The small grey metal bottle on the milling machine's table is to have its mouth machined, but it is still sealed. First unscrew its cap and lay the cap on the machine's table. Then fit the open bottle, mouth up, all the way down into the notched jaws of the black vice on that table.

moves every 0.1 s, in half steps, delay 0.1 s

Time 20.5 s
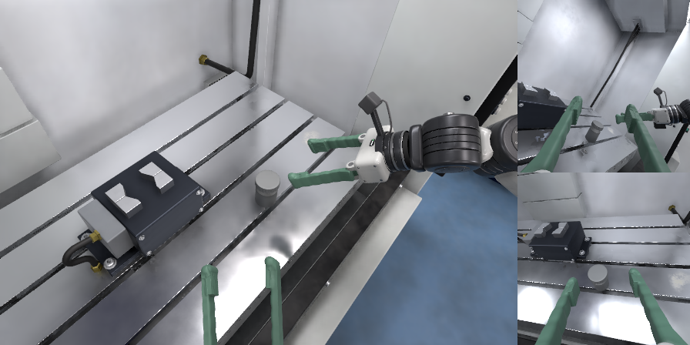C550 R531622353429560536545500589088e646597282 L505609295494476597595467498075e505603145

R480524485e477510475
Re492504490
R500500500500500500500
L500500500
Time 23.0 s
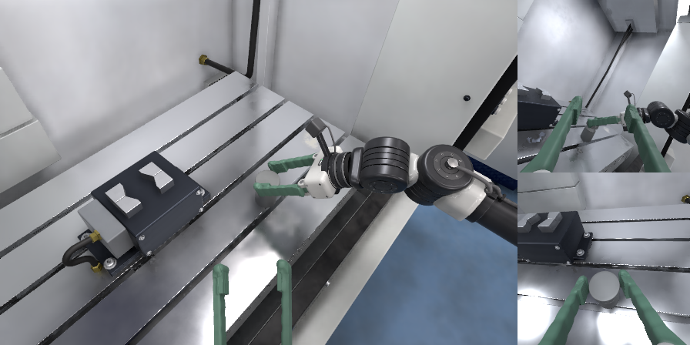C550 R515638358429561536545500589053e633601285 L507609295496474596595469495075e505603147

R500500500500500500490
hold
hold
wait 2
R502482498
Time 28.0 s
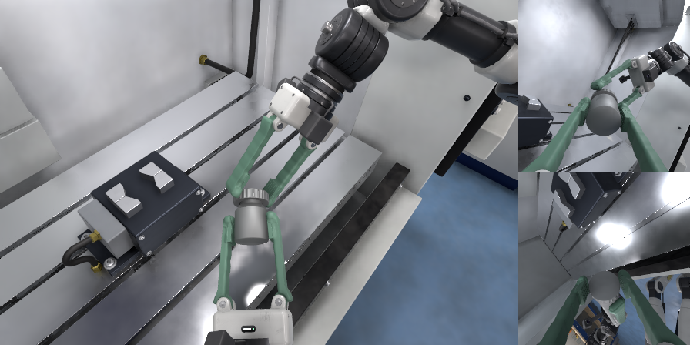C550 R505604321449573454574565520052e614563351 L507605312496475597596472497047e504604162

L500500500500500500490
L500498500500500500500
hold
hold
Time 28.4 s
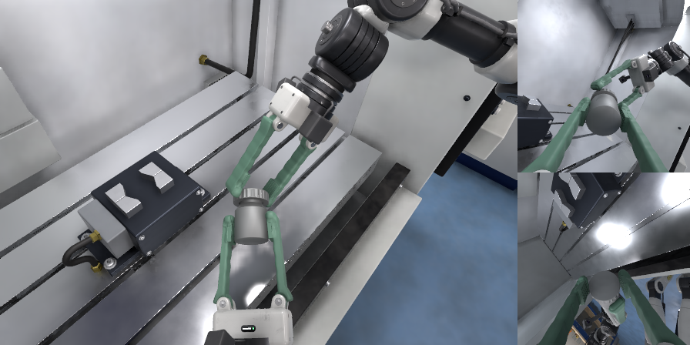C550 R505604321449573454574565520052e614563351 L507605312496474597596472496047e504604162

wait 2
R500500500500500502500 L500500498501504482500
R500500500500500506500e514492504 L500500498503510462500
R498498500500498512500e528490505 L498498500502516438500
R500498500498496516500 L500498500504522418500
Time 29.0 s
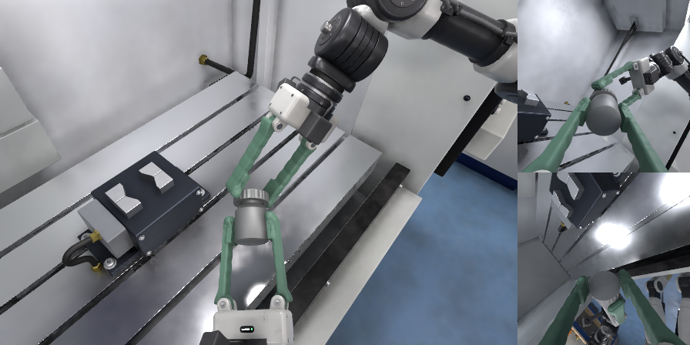C550 R505604321449573454574564520052e614562352 L507605312496474597592462493047e506604162

R502500500499494518500 L502500498503524404500
R500498500499496518500 L502500498505526398500
R500500500498496514500 L502500500505526396500
R498498500500496514500 L500500500505526396500e554500506
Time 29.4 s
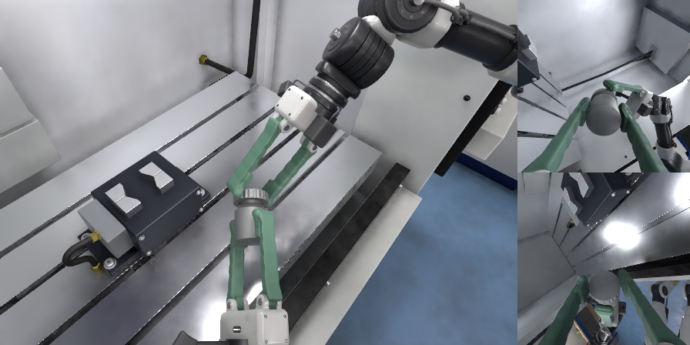C550 R505603321443567452566572521052e621563351 L507605312497475597545413479047e513605162

R498498500498496514500 L500500500505526396500
R500500500498498514500 L500500498505526396500
R500498500498498514500 L500500498505526396500
R500498500498498514500 L500500500505526398500
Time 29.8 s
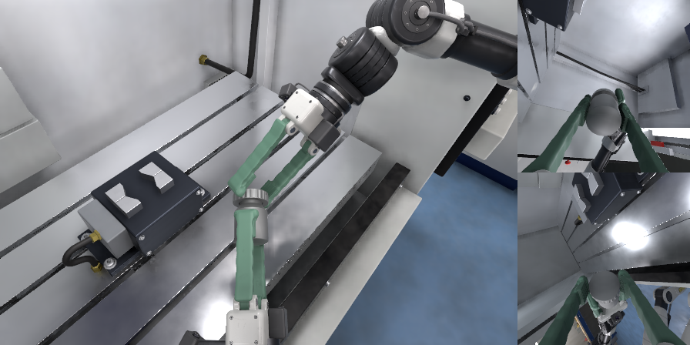C550 R505603321438560450557579523052e625564349 L507605312496475597466409475047e523605163

R500498500498498514500 L500500500505526396500
R500498500498498514500 L500500500505526398500
R500498500498498514500 L500500500503522406500
R500498500498498512500 L500500500504520416500e524494511
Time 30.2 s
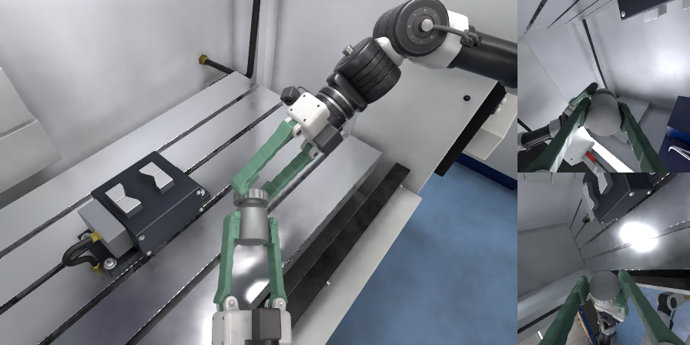C550 R505603321433554448548584524052e629566347 L507605312497475597409462487047e532603166

R500500500498500512500 L498500498504520420500e514496506
R498500500498500512500 L498502498504520420500e504498502
R500500500498498512500 L500502500504518420500e496500496
R500498502500498510500 L500500500504518420500
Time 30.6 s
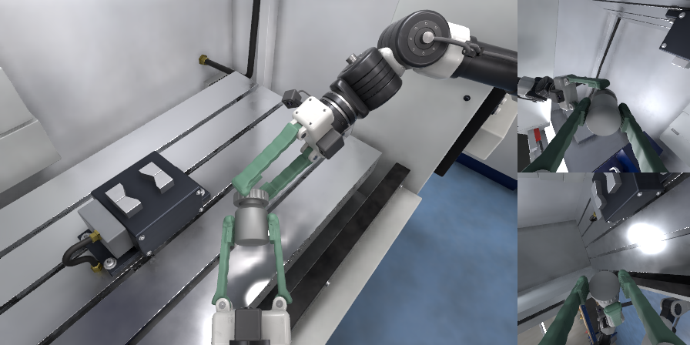C550 R505603321430547447540588525052e632567345 L507605312497475597403523503047e535603168

R500498500500500510500 L500500498504520420500e502500500
R500498500498500512500 L500500500504520420500e498502498
R500498500498498512500 L500500498504520420500e502500500
R498498500500498512500 L498500498504520420500e504500500
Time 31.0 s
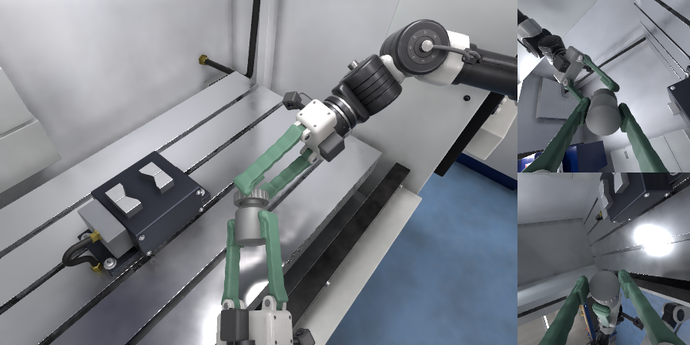C550 R505603321427541445533591525052e633568344 L507605312497474597435574517047e534603167

R500498500500498512500 L500500500504520420500e504500502
R500500500500498510500 L500502500504520420500e502500500
R500498500500498510500 L500500498504520420500e504498502
R500498500500498512500 L500500498504522420500e502498500
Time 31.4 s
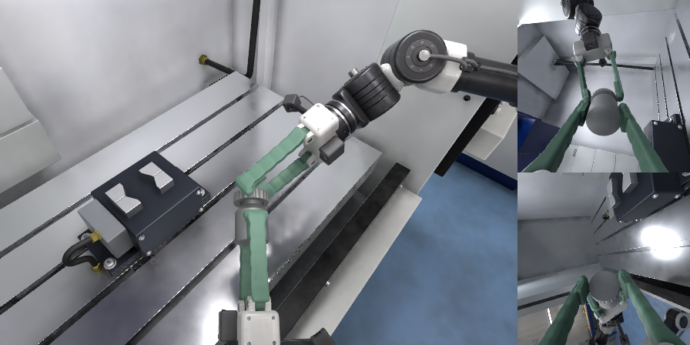C550 R505603321425535444525593526052e634570343 L507605312496474597491596526047e535603168

R500500500498498512500 L500500500502522420500e502500500
R500500500498496510500 L500500500502520422500e504500500
R500498500500496510500 L500500500504520422500e500500500
R500498500502496510500 L500500500504522420500e494502498
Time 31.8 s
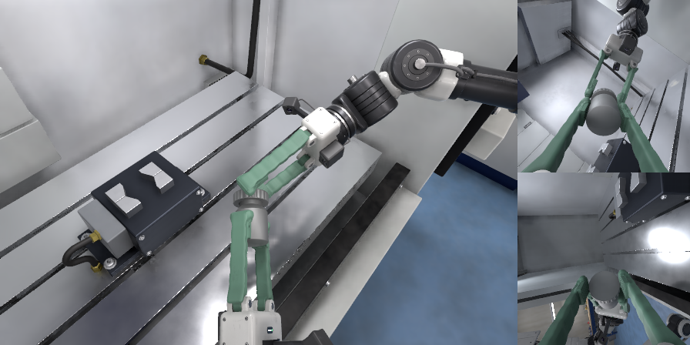C550 R505603321424528442516595525052e635571341 L507605312496475597551583524047e536602168

R500500500500496510500 L500500498504522420500e496502498
R502500500500496512500 L500502498504522420500e502500500
R502498500500496512500 L500498500504522422500e502498502
R500500500500496510500 L500500500504520428500e500500500
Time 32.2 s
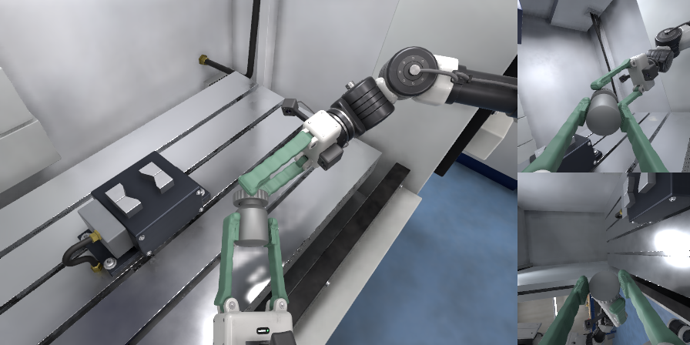C550 R505603321423522440508596526052e634572341 L507605312496474597592537514047e535603168

R498498500498498508500 L500500496502516440500e500500496
L502502488501508466500
R502500500500500500500 L502502484
L502502490
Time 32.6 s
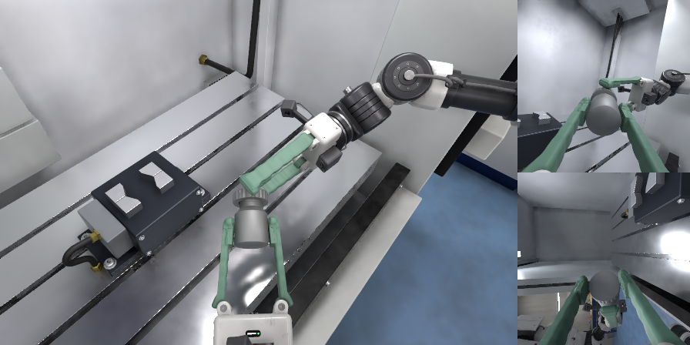C550 R505602321423517439501597526052e634572340 L507605311496475597600495503047e536602167

R500500500 L500500496
hold
hold
R501496522502500500500 L500500500500498510500
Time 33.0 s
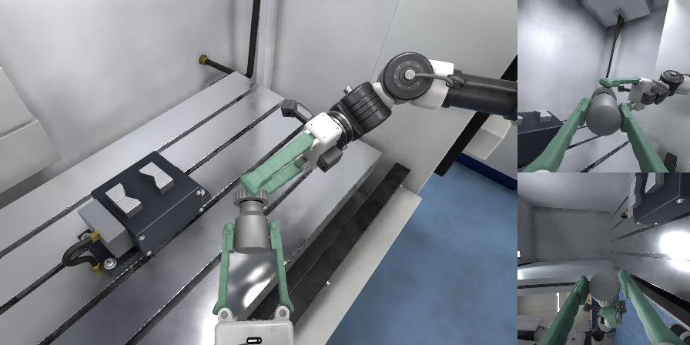C550 R505603321423518439502597526052e634572340 L507606309496474597600495503047e536602165

R501494544506502498500 L500500500499496522500
R504508552516506496500 L500500500499492530500
R503526550524510493500 L500498502499492532500
R507534542530512491500 L500500500499490536500
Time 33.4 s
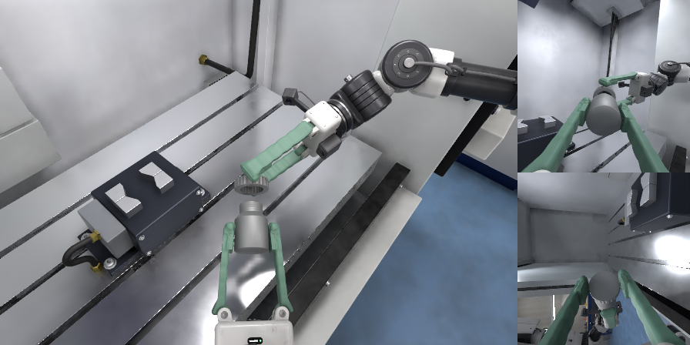C550 R505603329422523441504595531052e633569343 L507606309496474597599509507047e535603165

R509538536532514491500 L500500500499490540500
R509538534534516491500 L500500500497488544500
R507538536534514491500 L500498500497488546500
R507538536534514489500 L500498500497486548500
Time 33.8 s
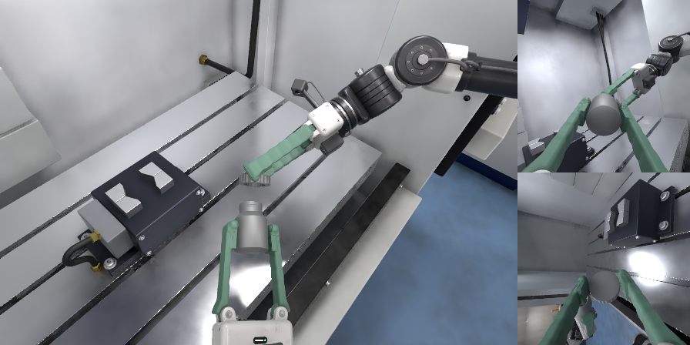C550 R507611337419540457514585552052e639566344 L507606309496474597591538514047e531603163

R509538536532514491500 L500500500497486550500
R509536534532514491500 L500500500500486552500
R509536534534514491500 L502500500500486552500
R509536536534514491500 L500500500498486552500
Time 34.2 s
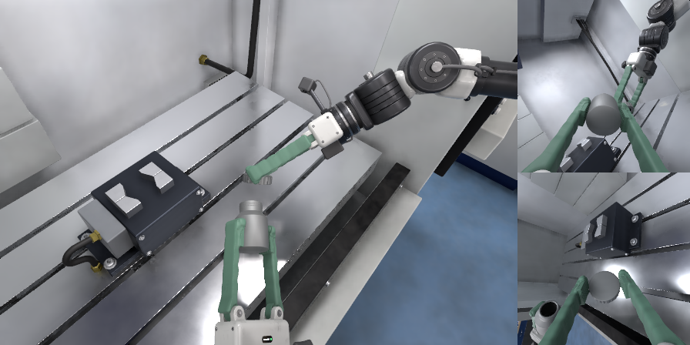C550 R509619345419554476525568569052e643565343 L507606309496474596568570522047e528604162

R509536536532514491500 L500500500496486554500
R509536536534516491500 L500500500498486556500
R509536534534514491500 L500500500498486556500
R509534534532514491500 L500500500498486554500
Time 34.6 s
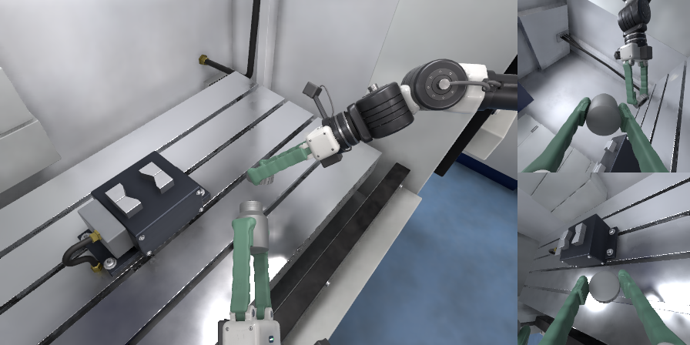C550 R511627353422563499537547580052e645567340 L507606309496474597532591526047e523604160

R507534532530514491500 L500500498498486554500
R507534526528512493500 L500500500498484554500
R505530524528512493500 L500498500498486552500
R505528520526510493500 L500498500498486552500
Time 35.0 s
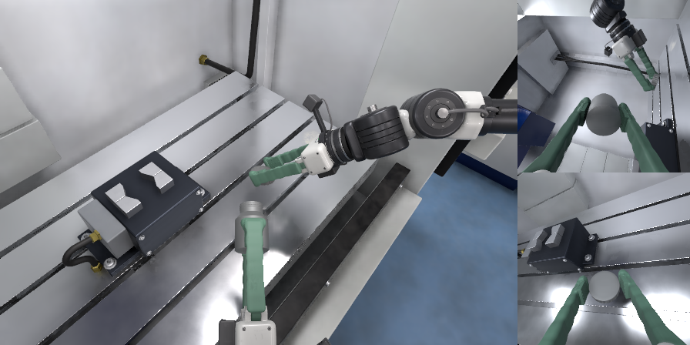C550 R512635360427565521547526584052e645571336 L507606309496474597489596525047e518605159

R503526520522510495500 L500500500499486550500
R503528518520510495500 L500500500499488548500
R504530516518508495500 L500500500497488546500
R502532514516506496500 L500500500497488544500
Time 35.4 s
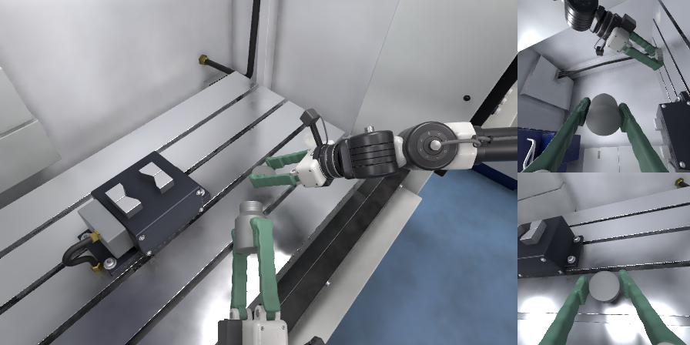C550 R513641364432563537554509584052e643577331 L507606309496474596451585521047e514605159

R502534516512506496500 L502498500499488542500
R500532512508504498500 L500498500499490538500
R500528512 L500500500499492534500
R500524508 L498500500499492530500
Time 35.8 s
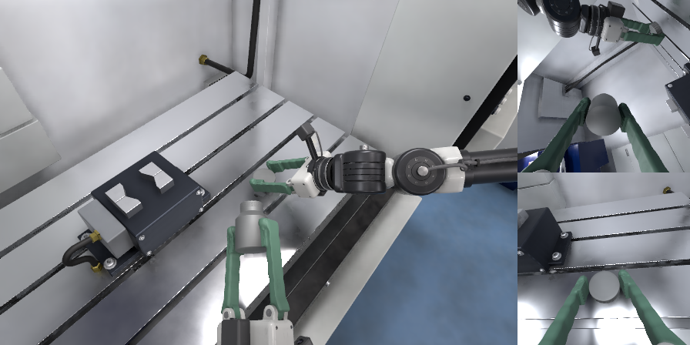C550 R514648368435562545557500582052e640581328 L507606309496474597425565514047e510605159

R498516504 L500500500499492524500
R500508502 L500500500498496514500
hold
R500500500
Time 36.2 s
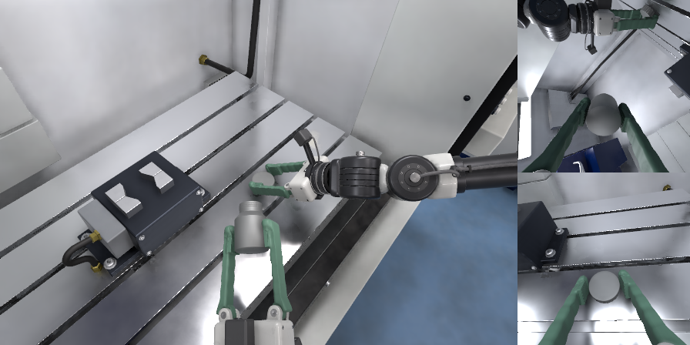C550 R513652369436561546557500582052e639582327 L507606309496474597414551510047e508604159

hold
R500500500500500500526
hold
R500498500
hold
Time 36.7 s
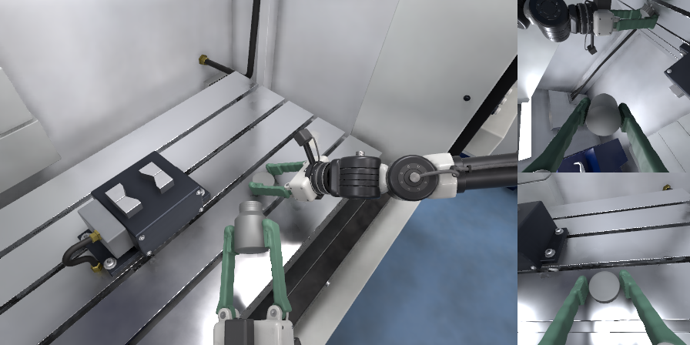C550 R513652369436561546557500582060e639582327 L507606309496475597414551510047e508604159

R500494500
R506480496
R510464490498500500500
R513448482492500500500
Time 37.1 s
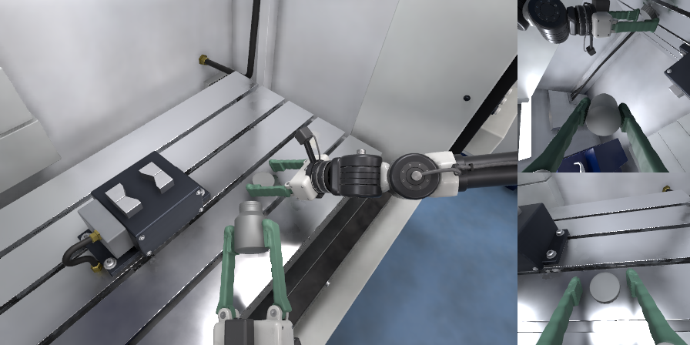C550 R514650369436561546557500582079e640582327 L507606309496475597414551510047e508604159

R511436476484500502500
R505438472474498503500
R497446466464498501500
R493450464460498501500
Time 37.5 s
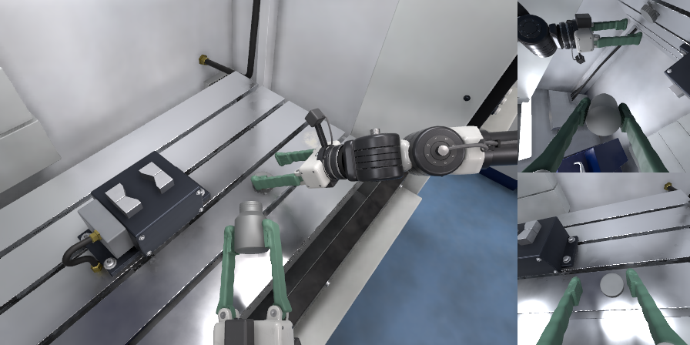C550 R516637363434565538557510581079e645575332 L507606309496474597414551510047e508604159

R489450460460496501500
R489452458460496501500
R489452458460498501500
R489452458460498499500
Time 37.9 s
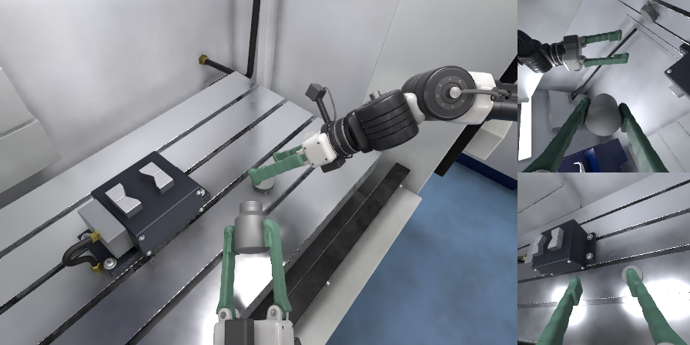C550 R514626355433572518556533576079e643569339 L507606309496475597414551510047e508604159

R487450458460496499500
R487450456460496501500
R487450456460498501500
R487450456460498501500
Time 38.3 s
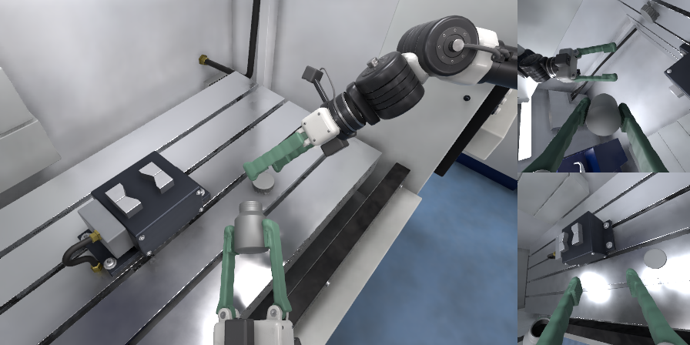C550 R511616346432573496554554564079e638565345 L507606309496475597414551510047e508604159

R487450456460496501500
R489454454460496501500
R489460450460498501500
R492472444462498501500
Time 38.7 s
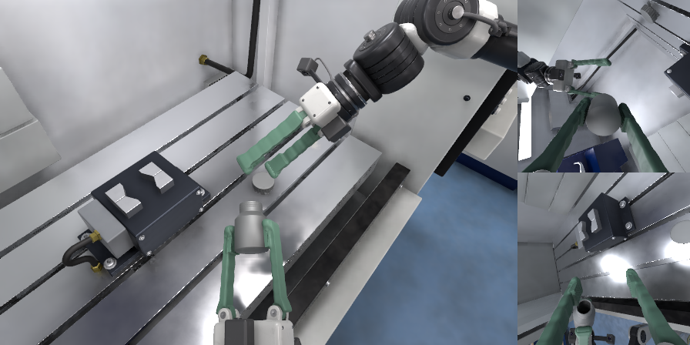C550 R509605336431568474553571547079e633563348 L507606309496475597414551510047e508604159

R496484444466498501500
R499496452472498503500
R499502464478498503500
R499504480
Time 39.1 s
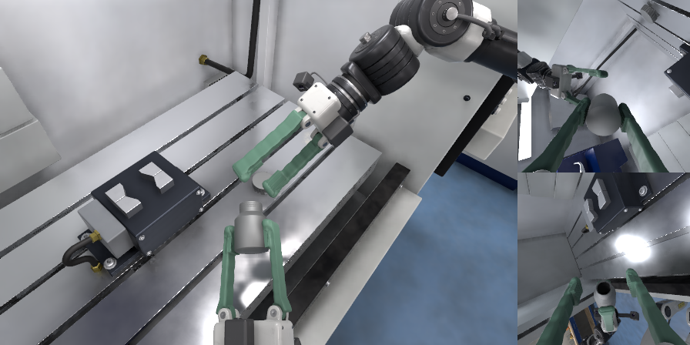C550 R508601325431559457552581528079e632566346 L507606309496475597414551510047e508604159

R500502494496500500500
hold
hold
R497508482500500500492
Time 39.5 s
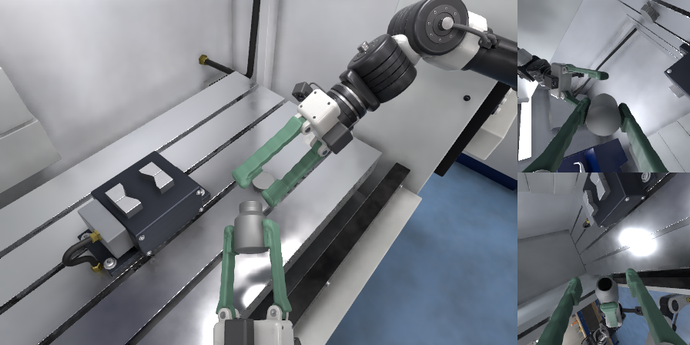C550 R508602322431556454551583523079e632568345 L507606309496475597414551510047e508604159

R495514462
R493516454
R493514458
R495512464
